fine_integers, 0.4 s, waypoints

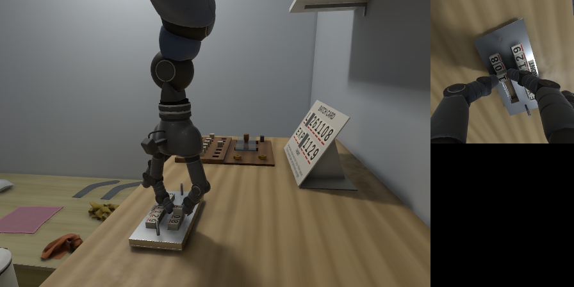R 189 -679 852, 1 -1 -100, 40 92 0, 63, tips 0 -18 176, 15 17 178, -15 118 160. Base. Camera -299 -848 1122, 94 18 -27, 19 -98 -1
18854,-67888,85209,6430,30673,-69,6300,0,-1787,17646,1517,1697,17772,-1517,11828,16031,0,0,0

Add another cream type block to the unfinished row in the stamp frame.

18397,-67822,84660,6436,30666,-68,4846,0,-1293,17495,1517,934,17510,-1517,11852,16014,2,-1,3
